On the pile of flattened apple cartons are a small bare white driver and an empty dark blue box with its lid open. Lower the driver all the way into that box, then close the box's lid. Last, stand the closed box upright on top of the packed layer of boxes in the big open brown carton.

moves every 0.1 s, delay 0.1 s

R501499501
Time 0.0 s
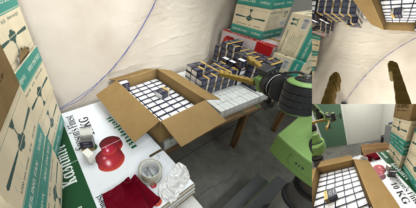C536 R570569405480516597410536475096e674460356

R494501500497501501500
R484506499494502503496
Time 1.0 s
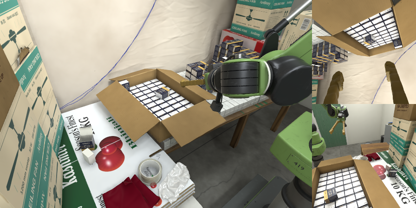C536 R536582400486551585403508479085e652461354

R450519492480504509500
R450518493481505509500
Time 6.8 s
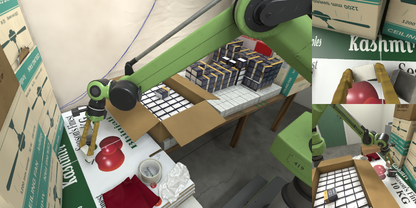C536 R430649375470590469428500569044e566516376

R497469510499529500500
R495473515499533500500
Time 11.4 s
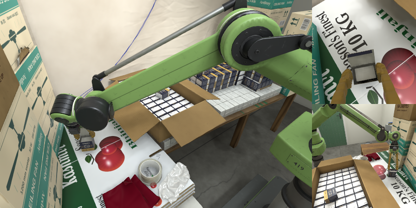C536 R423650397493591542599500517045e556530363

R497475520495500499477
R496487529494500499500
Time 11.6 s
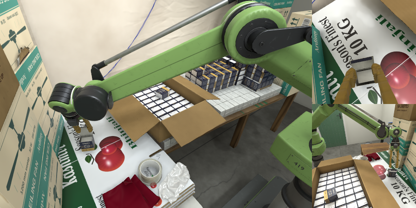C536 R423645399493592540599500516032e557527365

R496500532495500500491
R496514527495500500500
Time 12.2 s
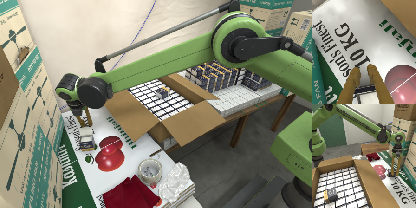C536 R420651413495595530599500516014e555534374

R502498489
R503489485
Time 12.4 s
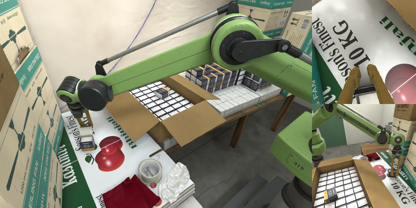C536 R420653412495596529599500516014e555535374

R503488485
R504490483501500500500
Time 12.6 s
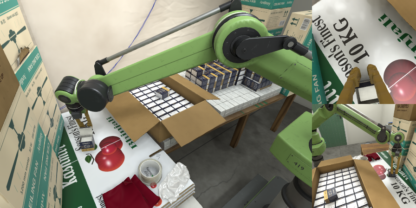C536 R421650408495596529599500516014e555533373

R504494480504500500500
R504500478506500501500
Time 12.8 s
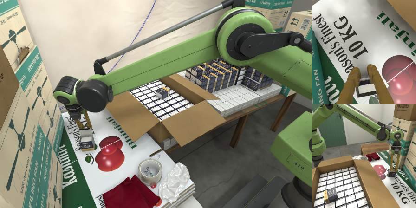C536 R422648404495595530599500516014e556531371

R504504479506500501500
R503508484505500501500
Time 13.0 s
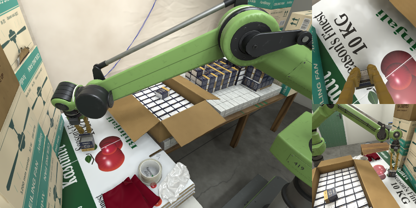C536 R423648401494594534599500516014e557529367

R502509489505500501500
R501509494
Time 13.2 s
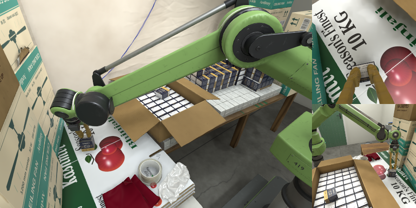C536 R423651396493592539599500516014e556529364

R501506498
R501505502
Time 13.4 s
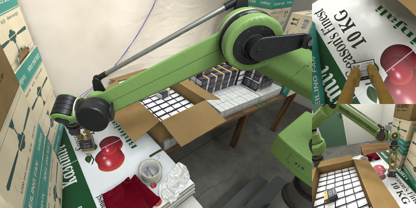C536 R423653395493591540599500517014e556530363

R500504501
hold
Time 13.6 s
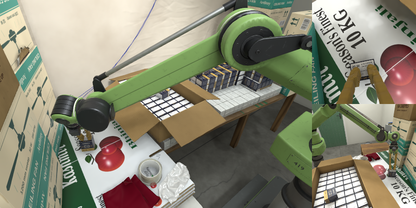C536 R423653395493591540599500517014e556530363

hold
R500496500500500500508
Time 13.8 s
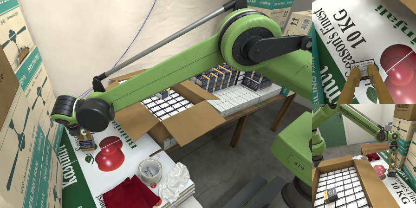C536 R423653395493591540599500517014e555531363

R501490500500500500521
R501488501
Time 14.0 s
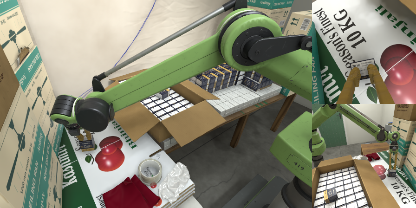C536 R423652395493591540599500517018e556530363

R501491501501500500526
R500495500
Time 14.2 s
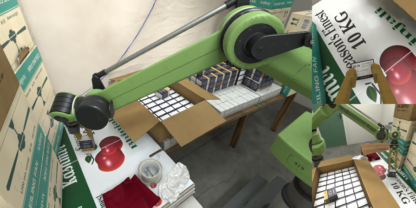C536 R423650395493591540599500517030e556529363

R501494499501500500522
R501494500
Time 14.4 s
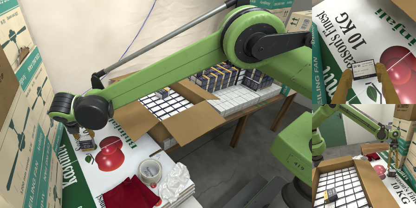C536 R423650395493591541599500517047e556529362

R501495500501500501516
R500496501
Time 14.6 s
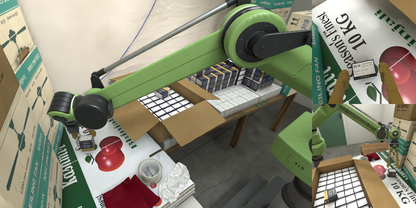C536 R423648395493591542599500517062e557528362

R500496500501500500500
hold
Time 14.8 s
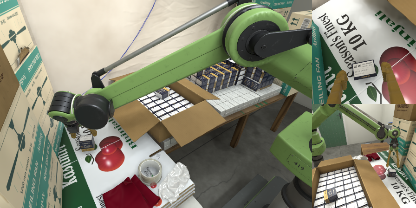C536 R423648395493590542599500517069e557527362

hold
R501499501
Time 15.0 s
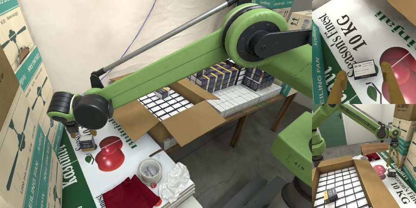C536 R423647394493590543599500517069e557528362

hold
R501500501500500500495
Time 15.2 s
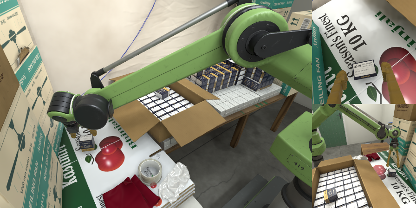C536 R423647395493590543599500517069e557528362

R500508503500501500500
R499516505
